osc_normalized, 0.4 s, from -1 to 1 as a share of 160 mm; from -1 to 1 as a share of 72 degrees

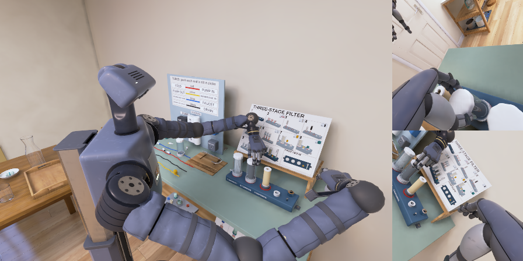R 698 -141 260, 29 31 -91, 22 90 38, 96, tips 15 -12 123, 21 106 124, 4 106 125, -13 107 122, -28 104 102. L 593 224 164, 0 0 -100, 2 100 0, 44, tips 22 -16 124, 23 -76 126, 5 -75 125, -10 -43 56, -22 -42 51. Base. Camera 213 -602 742, 9 91 -41, 99 -12 -3

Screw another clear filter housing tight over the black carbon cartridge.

[0.000, 0.000, 0.000, 0.000, 0.000, 0.000, -1.00, 0.000, 0.000, 0.000, 0.000, 0.000, 0.000, 0.000, 0.000, 0.000, 0.000, 0.000, 0.000, 0.000, 0.000, 0.000, 0.000, 0.000, 0.000, 0.000, 0.000, 0.000, 0.02, 0.059, 0.246, 0.075, 0.007, -0.139, 0.030, -0.004, -0.120, 0.034, 0.000, 0.000, 0.000, 0.000, 0.000, 0.000, 0.000, 0.000, 0.000]
